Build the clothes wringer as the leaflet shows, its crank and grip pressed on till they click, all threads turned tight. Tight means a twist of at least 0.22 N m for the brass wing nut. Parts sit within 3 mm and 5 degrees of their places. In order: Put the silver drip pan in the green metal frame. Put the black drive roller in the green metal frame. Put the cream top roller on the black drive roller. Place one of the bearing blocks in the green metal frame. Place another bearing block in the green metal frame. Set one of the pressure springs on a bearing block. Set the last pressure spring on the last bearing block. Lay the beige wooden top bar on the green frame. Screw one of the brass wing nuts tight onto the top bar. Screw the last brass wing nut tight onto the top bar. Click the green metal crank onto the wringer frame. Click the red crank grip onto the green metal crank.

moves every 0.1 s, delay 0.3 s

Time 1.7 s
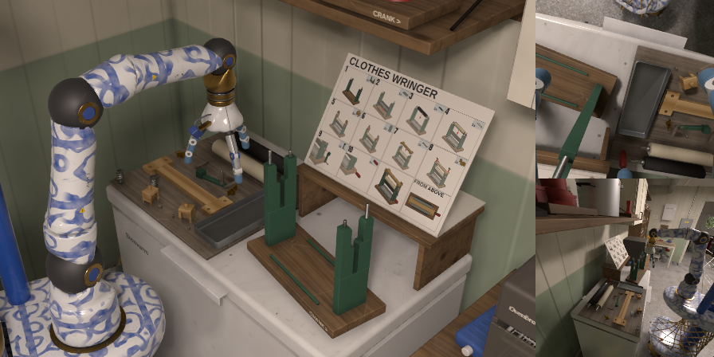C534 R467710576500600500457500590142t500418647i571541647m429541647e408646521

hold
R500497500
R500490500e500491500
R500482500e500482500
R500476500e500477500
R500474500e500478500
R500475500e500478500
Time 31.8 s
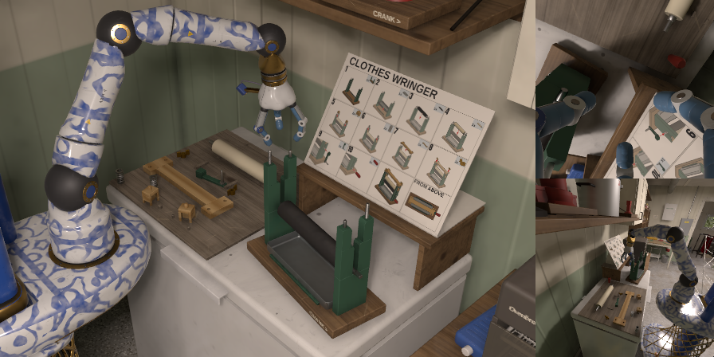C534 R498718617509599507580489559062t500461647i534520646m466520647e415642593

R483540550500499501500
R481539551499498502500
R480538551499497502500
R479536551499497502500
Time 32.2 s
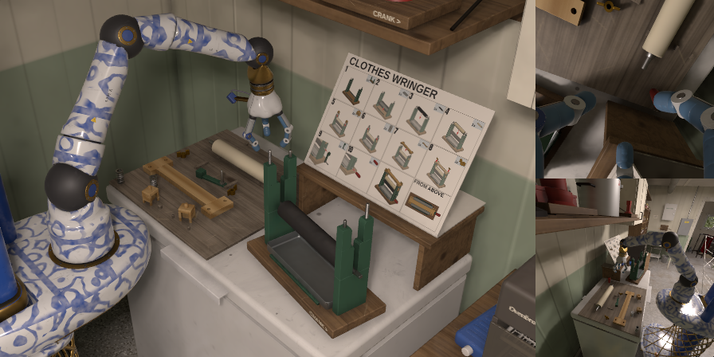C534 R490736638508600506579490560062t500461647i534520646m466520647e414651606

R478534551499497503500
R479531549499496504500
R483524539499497503500
R488517527499498502500
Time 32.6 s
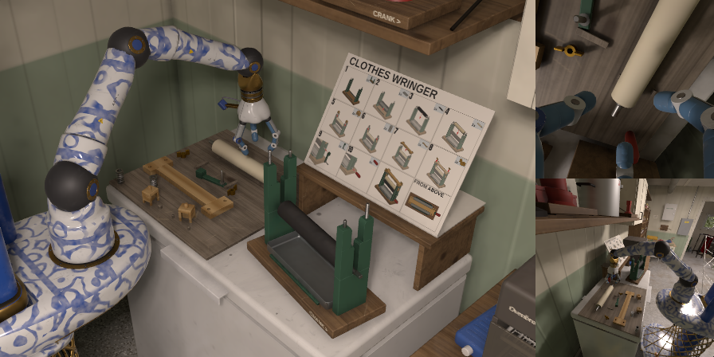C534 R481752659504600503577495563062t500461647i534520646m466520647e415664617

R494508514
R498502505501499501500
hold
hold
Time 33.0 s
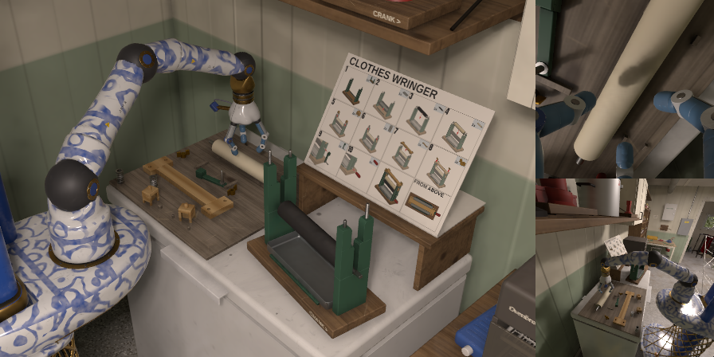C534 R474761674500600500575500566062t500461647i534520646m466520647e416674623

hold
hold
R501500499
Re498502502
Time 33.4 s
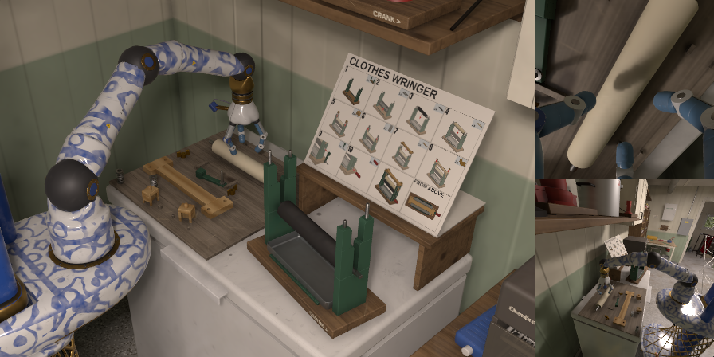C534 R474761675500600501575500567062t500461647i534520646m466520647e416674623

hold
hold
hold
R500508500t500497500i503501500m497501500
R500517500t500496500i503502500m497502500
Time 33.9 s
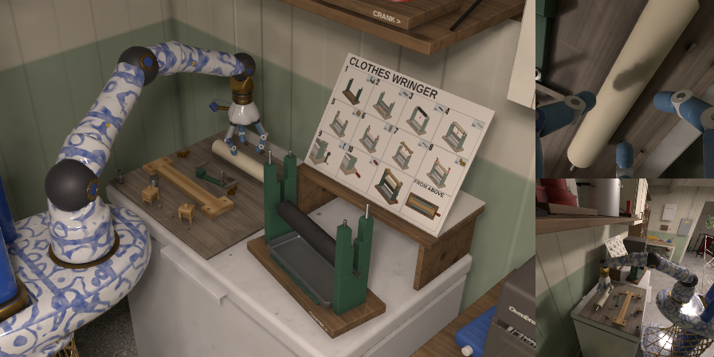C534 R474761674500600501575500567062t500461647i534520646m466520647e416675623

R500523500m497502500
R500523500500499500500i502501500
R500519500
R500514499500500500500
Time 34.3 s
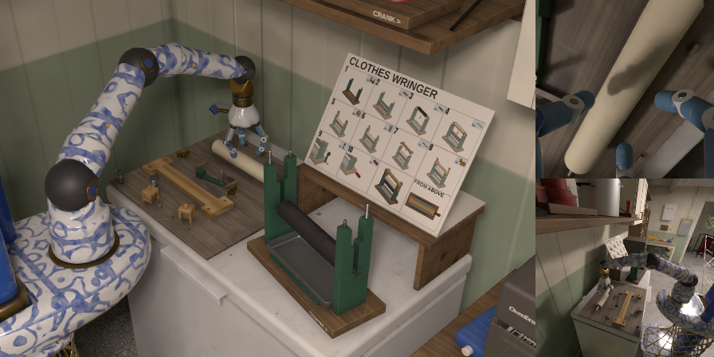C534 R474766675499600501575500567067t500458647i536521646m464521647e417677624

R500507499
R499503500
hold
hold
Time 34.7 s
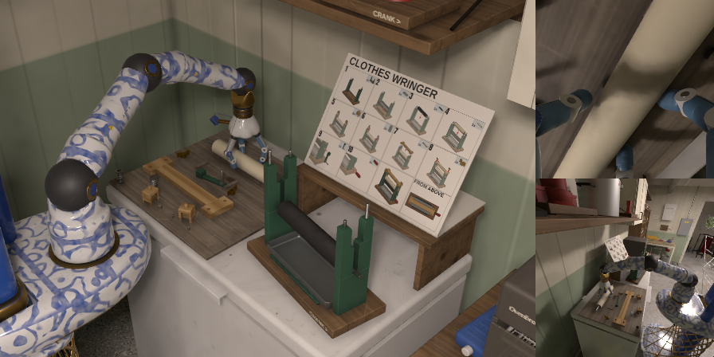C534 R474773674499600501574500567069t500457647i537522646m463521647e418680625

Rt500503500i498499500m502498500
Rt500508500i493496500m507496500
Rt500512500i490494500m510494500
Rt500512500i490494500m511494500
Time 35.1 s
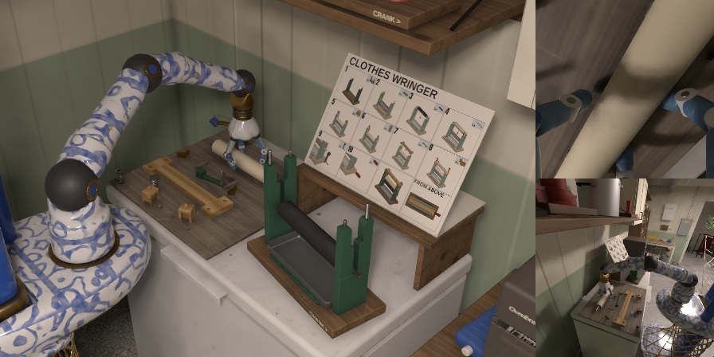C534 R474773675499600501574500567069t500458647i537521646m463521647e417680625

Rt500501500i499499500m501499500
Rt500507497i493495497m507495497
Rt500513495i486490494m514490494
Rt500517494i482488492m519487492
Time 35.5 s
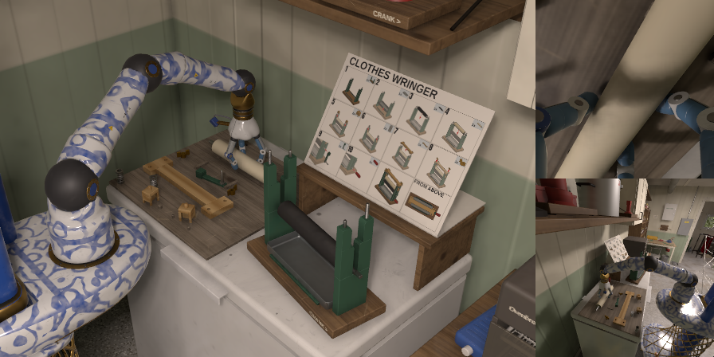C534 R474773675499600501574500567057t500463648i531520647m470519648e417680625

Ri484488494m516488493
Rt500518494i486488494m515488493
Rt500518495m513488494
hold
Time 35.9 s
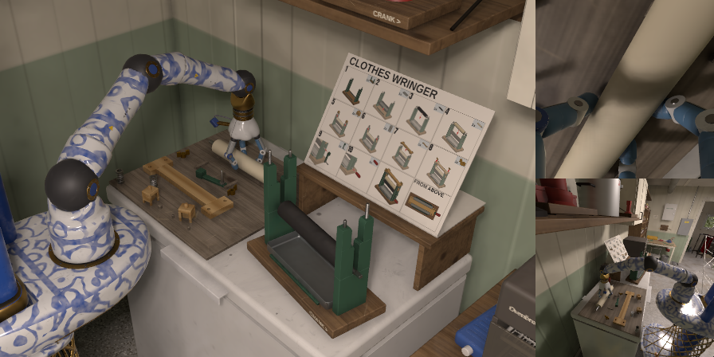C534 R474774675499600501574500567048t500464646i524518645m477518645e418680625

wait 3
R499497499
hold
hold
R499482497
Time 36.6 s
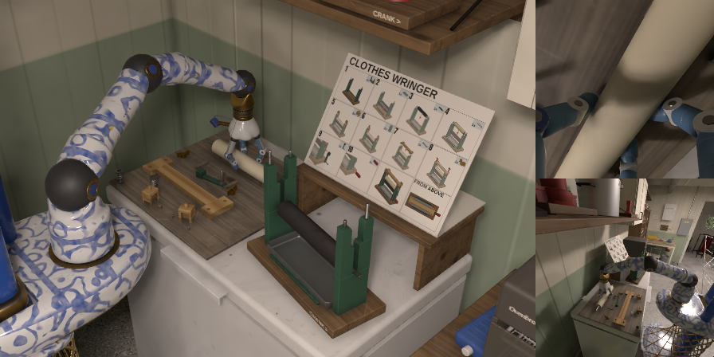C534 R474774675499600501574500567046t500464647i522518644m479518645e417680625

R499467492
R498455480500501500500
R497451466499503500500
R495452453499504500500e481454476
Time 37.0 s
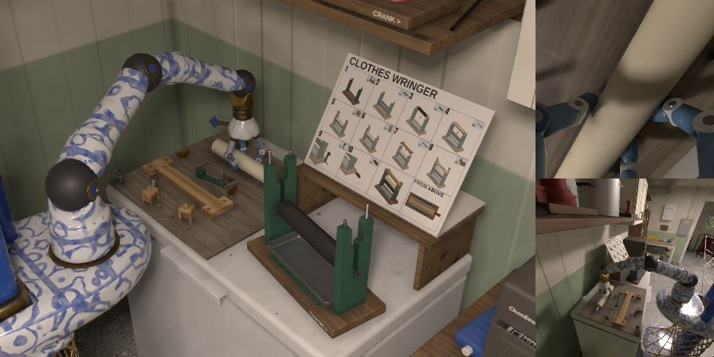C534 R474770674500600501574499567045t500464647i522518644m479518645e416676624

R492457444499504501500e480454471
R488461441499503501500e480455466
R485461441499503501500e479456462
R482460442499503501500
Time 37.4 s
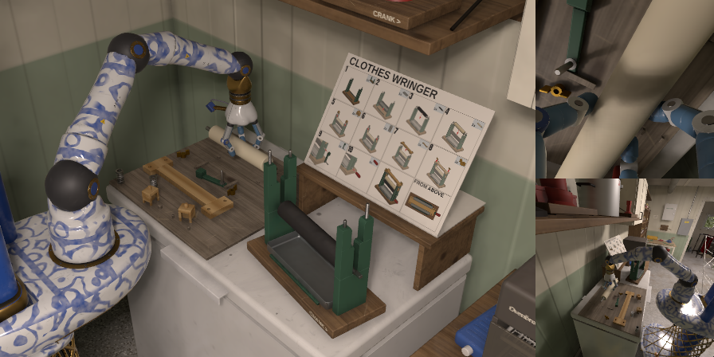C534 R472752658500600501577499564045t500464647i521518644m479518644e409657614

R481459443499503501500
R480459443
R481459443499502500500
R489459443498502500500
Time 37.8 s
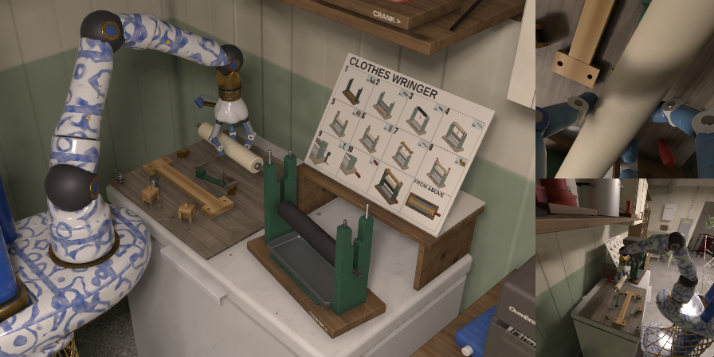C534 R466737634500600502579499561045t500464647i521518644m479518644e400639595

R499458443498502501500
R512458445498502501500
R522459446499502501500
R532461450499502501500
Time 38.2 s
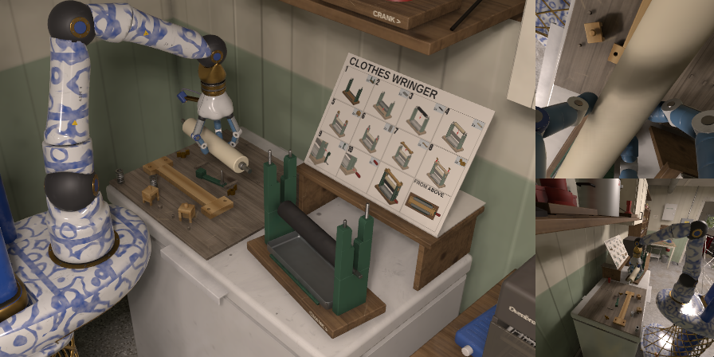C534 R460720611501600502581498559044t500463647i521517644m480518644e395628567

R539463453
R545466458498501500500
R549468460498501500500e531514549
R553471462
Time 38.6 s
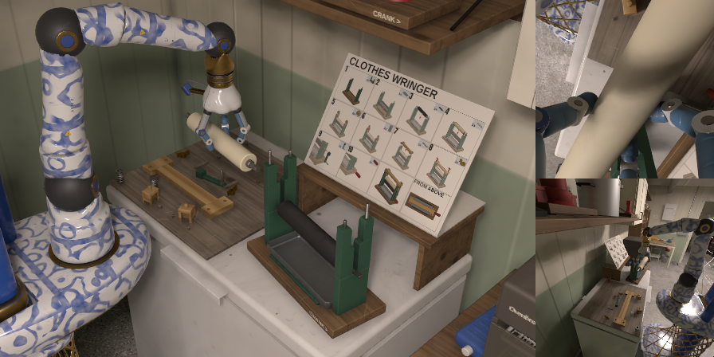C534 R471705589500600502582499557044t500463647i521517644m480518644e397627561

R556475463
R556483463499501500500
R554493465
R547506470499501499500
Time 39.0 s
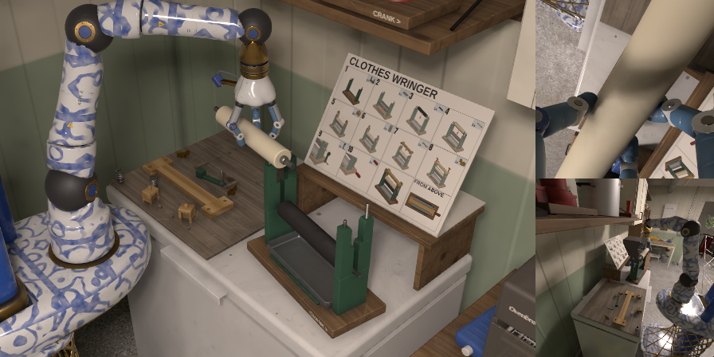C534 R492692573499600501583500556044t500463647i521517644m480518644e415635577

R537518476
R526531483500501499500e525519499
R518540490500502499500e514515505
R510540496
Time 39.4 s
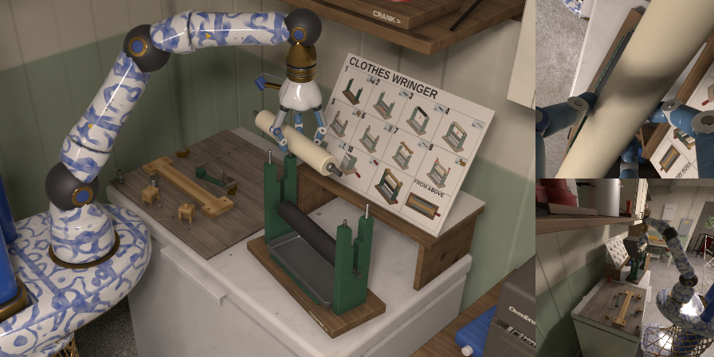C534 R513692560499600501583501555044t500463647i521517644m480518644e438646574

R503532499
R499516500
R498504501
hold
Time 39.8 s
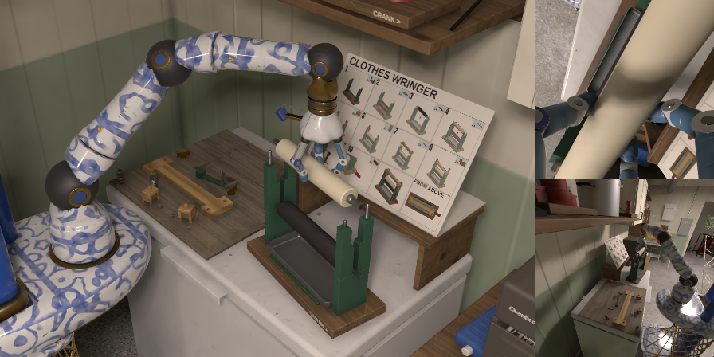C534 R520708556499600501584500554044t500463647i521517644m480518644e443651576

hold
hold
hold
hold
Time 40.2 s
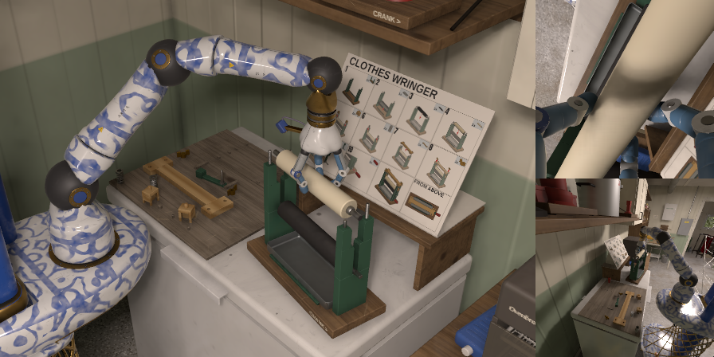C534 R520712556500600501584500554044t500463647i521517644m480518644e442651577

R500498500
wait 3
R500505499500501500500
R501515499501501500500
R501526499
R500531499
R499528500
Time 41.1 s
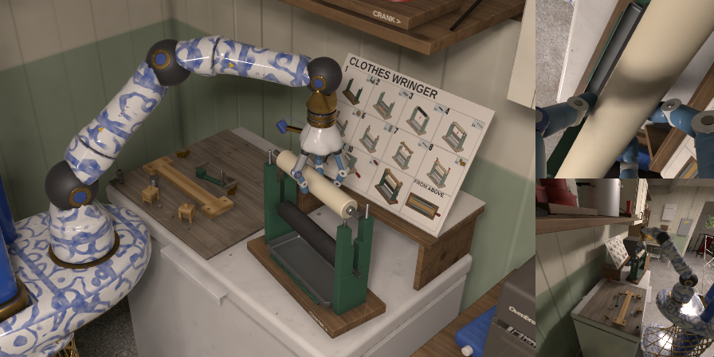C534 R520714556500600501585500553044t500463647i521517644m480518644e443652577

R499522500
R499520500
R500519500e505508506
R500516500
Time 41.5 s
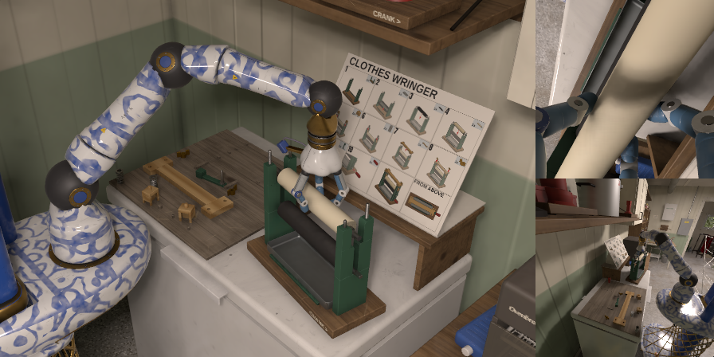C534 R520727556499600502585499553044t500463647i521517644m480518644e444654579

R500511500
R500505500
hold
hold
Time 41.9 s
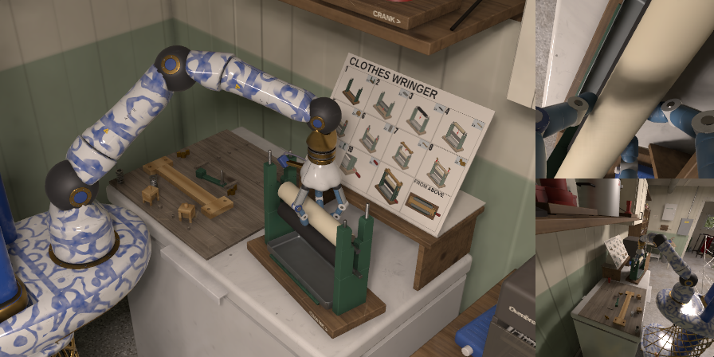C534 R521735556499600502585500553044t500463647i521517644m480518644e446657581

R499500500i490491496m510491495
Rt500514496i495494498m505494498
Rt500504498i505499501m495499501
Rt500498499i512503502m488503502
Rt500497499i513504502m486504502
Rt500497500i513503502m486503502
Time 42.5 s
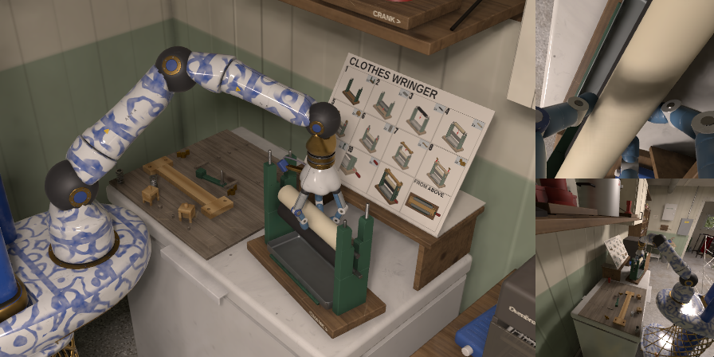C534 R521736556500600502585499553045t500464647i521518644m480519645e446657581

Ri507500501m492500501
Rt500500501i502498500m498498500
hold
Rt500501500i499499500
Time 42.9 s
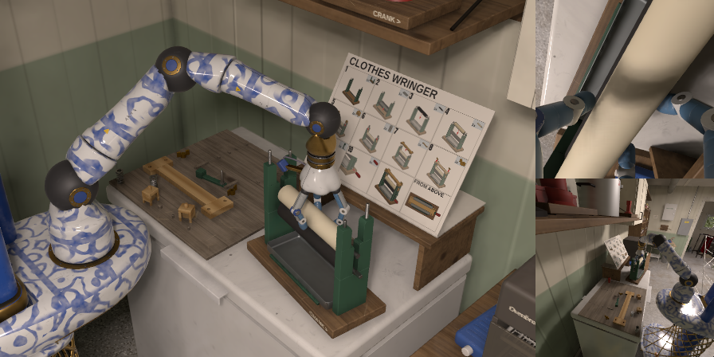C534 R520736556500600502585500553065t500460646i535521647m465521647e446657581

R499499500
R499499499
R499499499
R499497499
R500493500
R500488500m501499500
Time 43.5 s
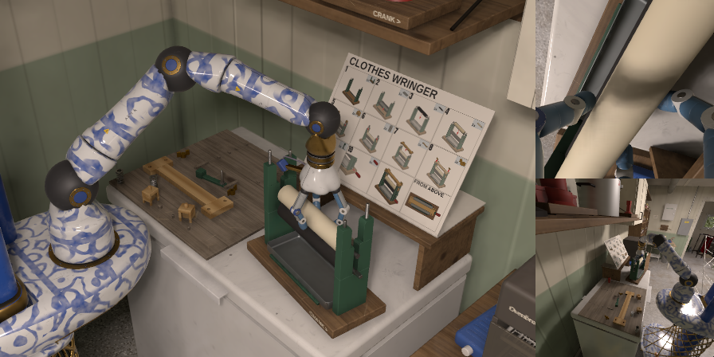C534 R520736556500600502585499553063t500461647i535520647m465520647e446656581

R500483500
R499479500
R499478500
R500485500
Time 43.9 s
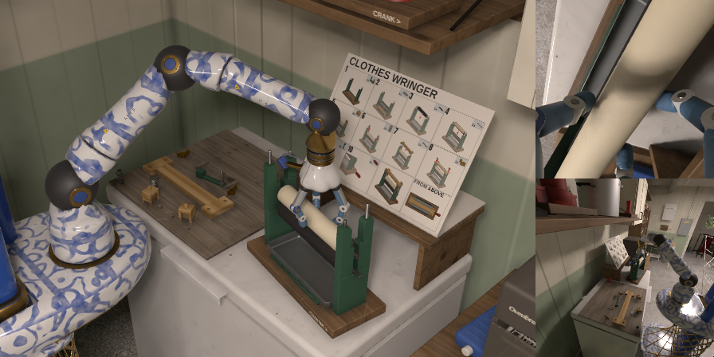C534 R520733556500600502585500553063t500461647i535520647m465520647e445655580

hold
hold
hold
hold
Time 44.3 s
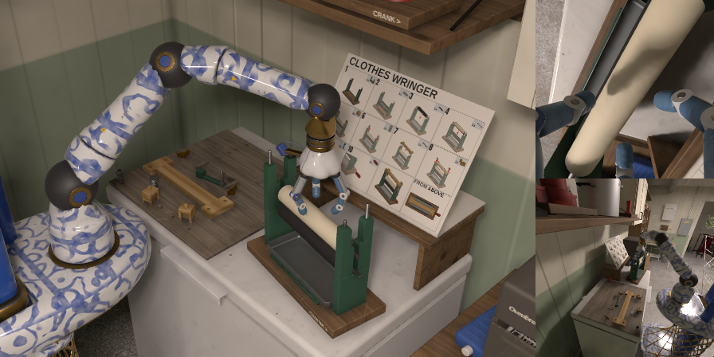C534 R520725556500600502585499553063t500461647i535520647m466519647e444653579

hold
R501500500
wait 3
R495489500t500505500i496498500m504498500
R488478499
R474475499499499501500t500505500i496498500m504498500
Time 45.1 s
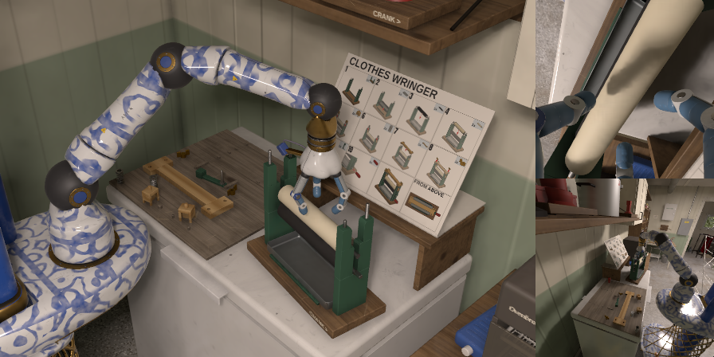C534 R520725556500600502585500553063t500461647i535520647m466519647e444654579

R460480500498498501500t500505500i496497500m504498500
R446489501498497502500t500501500i499499500m501499500e451469505
R435497504498496502500t500505498i494496498m506496498e443468500
R434505513497495503500t500501500i498499500m502499500
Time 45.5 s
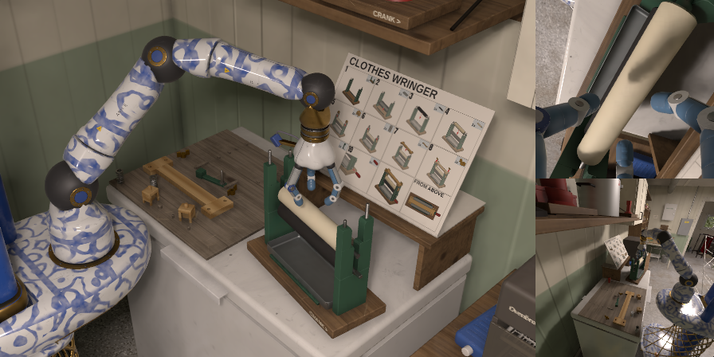C534 R513718555499600501584500554054t500466647i531518647m470517647e434645579

R437512524496494504500t500504499i495497499m505497499
R445518536495493505500t500509498i489494497m511494497
R451522544495492506500t500499501i500501501m499501501
R456525550495492506500e478497504
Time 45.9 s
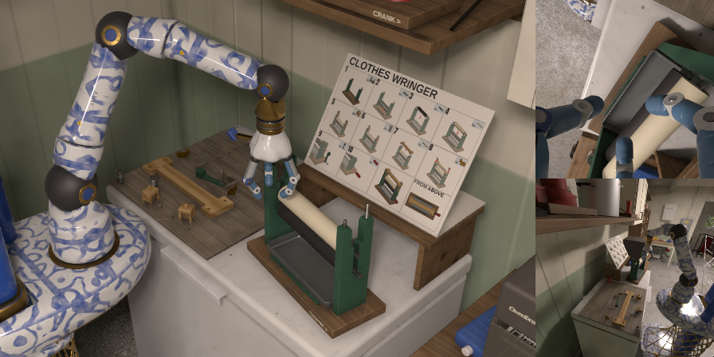C534 R487718559498600497581503559045t500470646i527515646m474515646e409633576

R459526552495492505500e484501513
R460525553496493505500e486503518
R460525552497494504500e487505521
R459525552498495504500i501500500e487507523
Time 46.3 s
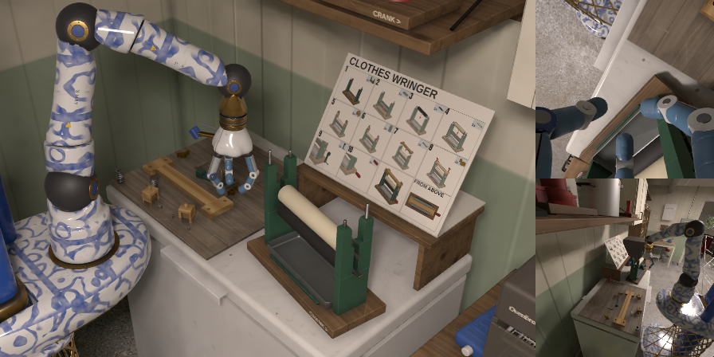C534 R467727576492599489573513567042t500470647i525515646m475515646e398630576

R458525552499496503500e486509525
R458525552499496503500
R458526551499496503500
R457526551499495504500
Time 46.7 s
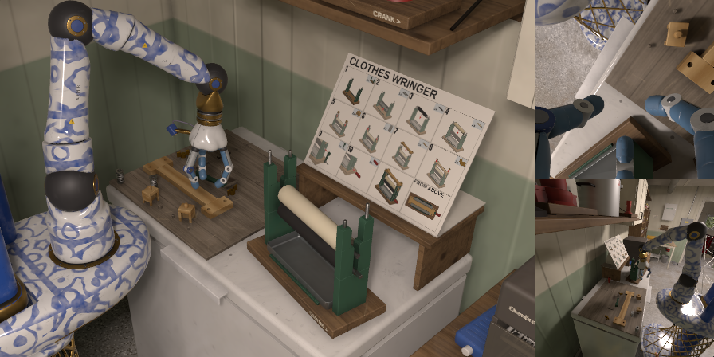C534 R449738598488598483566520572046t500469647i526516647m473516647e392633585

R457527550498495504500
R458527548498494505500e484523534
R460527545498494505500
R467522537499495504500
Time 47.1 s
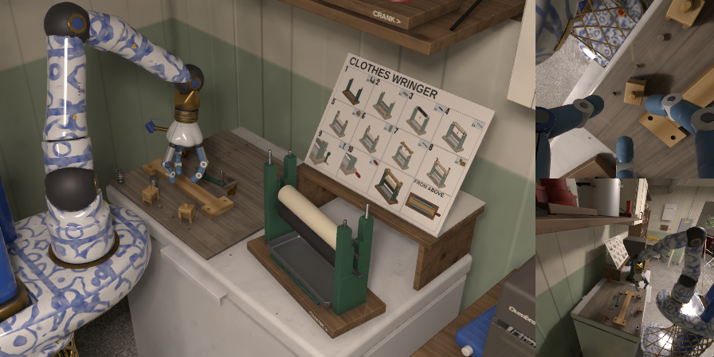C534 R432748618486597479560526575046t500469647i527516647m473516647e386640598

R476516526500496504500
R487509514
R495503505
R499500501
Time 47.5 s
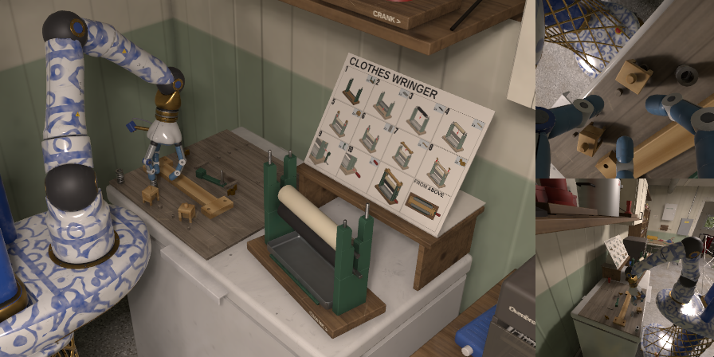C534 R416758635483595473553532579046t500469647i527516647m473516647e381648609

R500500500500500500500
hold
R500501499
R499509496
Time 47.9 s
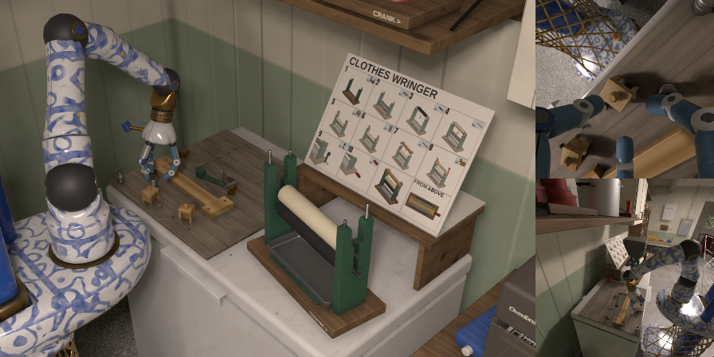C534 R414759637481595474551532580046t500469647i527516647m473516647e381649610

R498518493500501499500
R497521493
R497517494
R499509497501500500500
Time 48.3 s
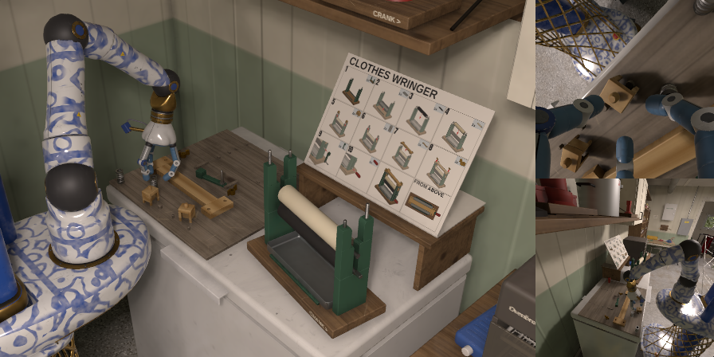C534 R414762636481595473551532579046t500469647i527516647m473516647e381650611

hold
R500500500
hold
Rt500503500i497498500m503498500
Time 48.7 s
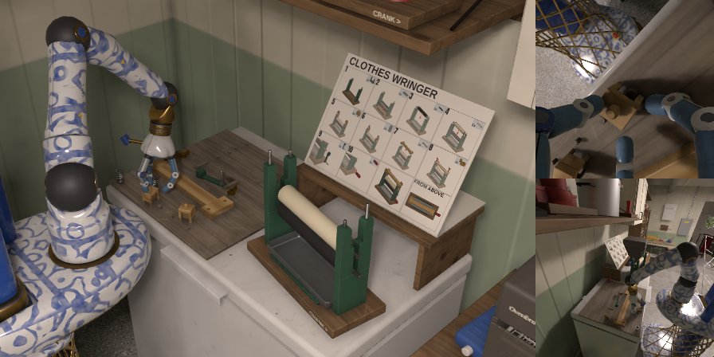C534 R413768634482595474552532579046t500469647i527515647m473516647e381652612

Rt500506500i495497500m505497500
hold
Rt500506500i495497500m505497500
Rt500506500i495497500m505497500
Rt500501500i495497500m505497500
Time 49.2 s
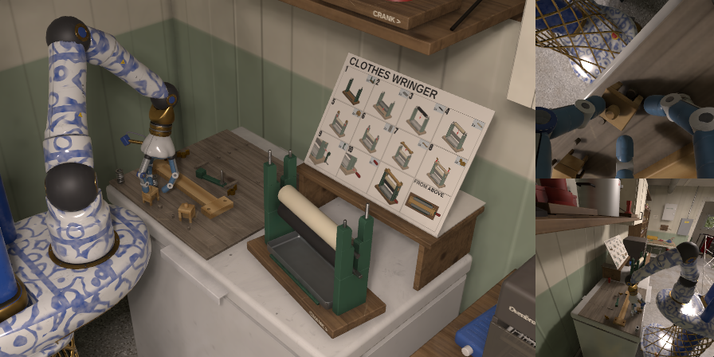C534 R413768634482595474552532579039t500473647i524514647m476514647e381652612

Rt500502499i498499499m502499499
Rt500505497i495497497m505497497
hold
Rt500505498
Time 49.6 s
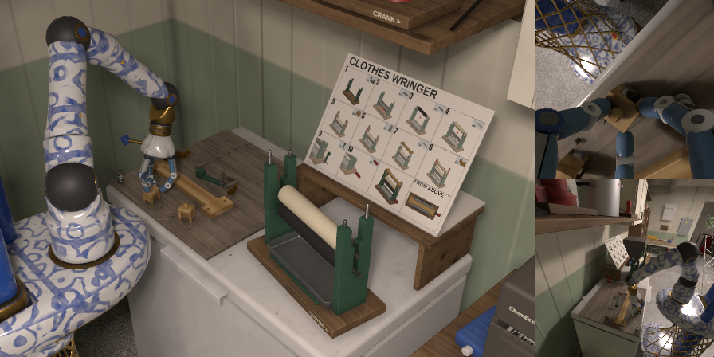C534 R413768634482595474552532579032t500475647i521512648m480512648e381652612

Rm504497499
hold
hold
R502486497e497493493
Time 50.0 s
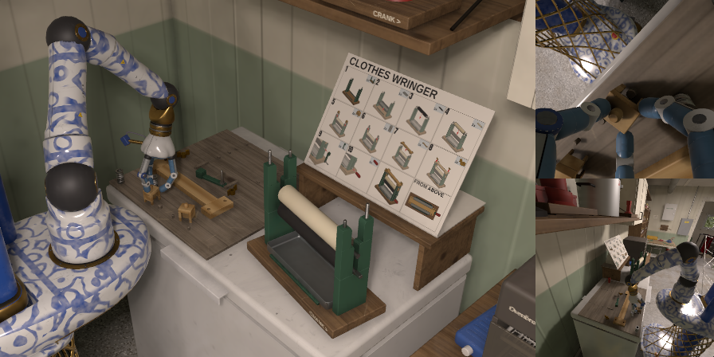C534 R413768634482595474552532579031t500476647i521512647m480512646e381652612

R507471492500498500500e497485484
R517461481501496500500
R527459471501493500500
R535461461500491500500
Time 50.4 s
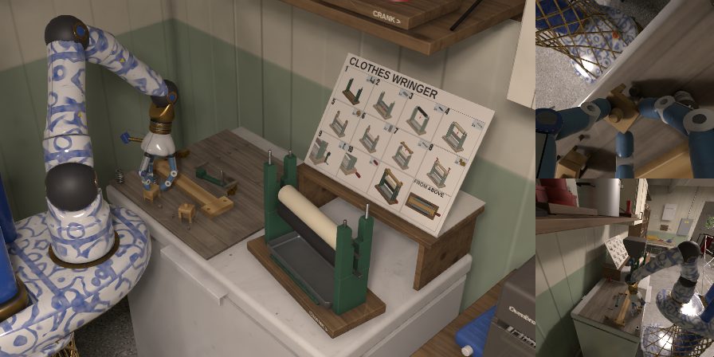C534 R414762633482595474551531580032t500476647i521512647m480512647e380648609

R539464456500489499500
R542468453500489499500e514481466
R542470452500489499500e513484468
R542471452500488499500
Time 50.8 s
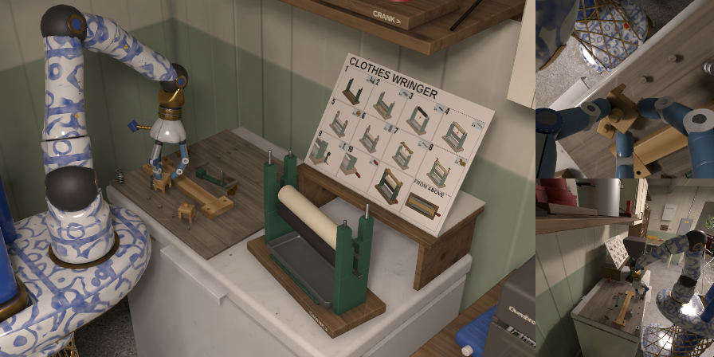C534 R428746618486596475541529586032t500476647i521512647m480512647e386637594

R541470451500488499500
R539469450499487499500
R537467450499487499500
R536467450499486499500
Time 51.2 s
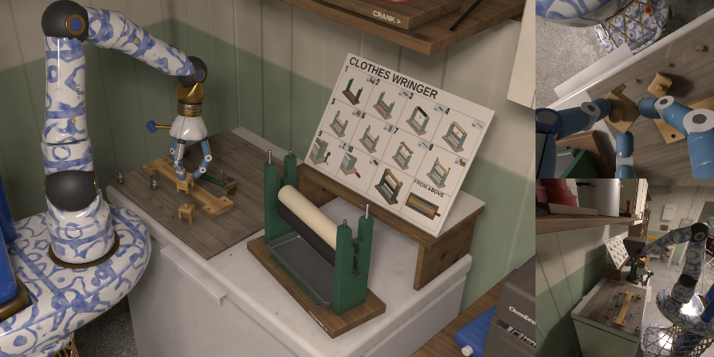C534 R445734599491596475527527593032t500476647i521512647m480512647e392631579

R537469450499486499500
R540473453499486499500
R543476456498486499500e506502507
R548480459498486498500e512505525
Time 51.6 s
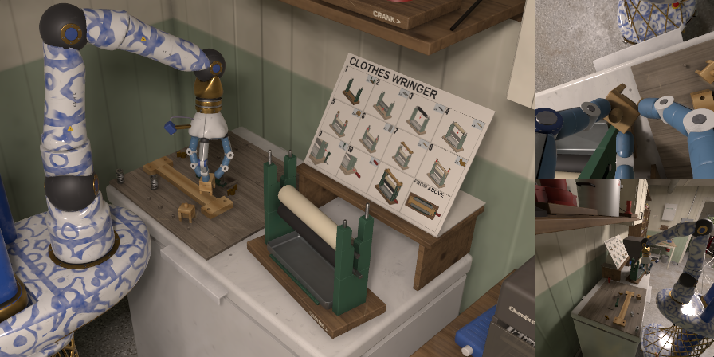C534 R461721578497597475508526596032t500476647i521512647m480512647e396627563

R553483461498485498500e522509533
R556485461498485499500e533513531
R558486461498485499500e541516522
R559488462498485498500i496497499m504496498e545518513
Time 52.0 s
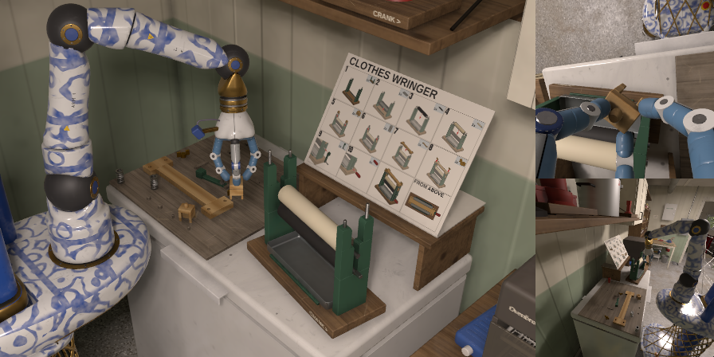C534 R480712561503597474489526596032t500476647i521512647m480512647e401629571

R559489463498485498500e548519504
R559489464498485498500e550521496
R559490464498485498500
R556491466498486498500
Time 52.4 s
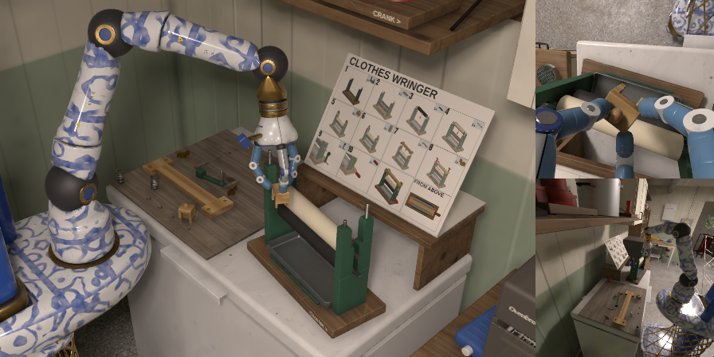C534 R505707546509596474469528591032t500476647i521512647m480511647e420637577

R551492469498487498500
R539495477498490498500t500504499m505499498
R526497485499493498500
R513498493i494497498m505500498
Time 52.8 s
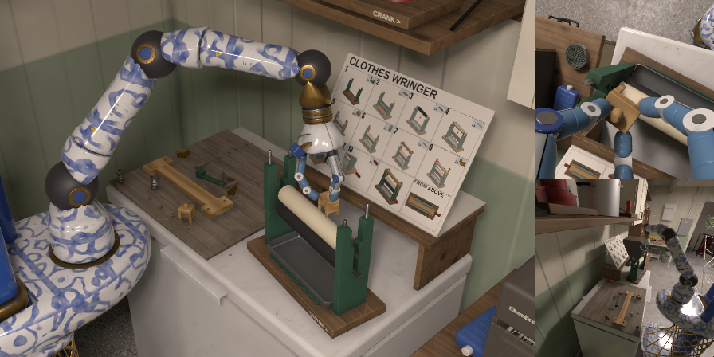C534 R528703532514595474452530583031t500477647i522512647m480510647e441647570

R505499497m506500498
Rt500501500
hold
R500501500499500500500i494499498
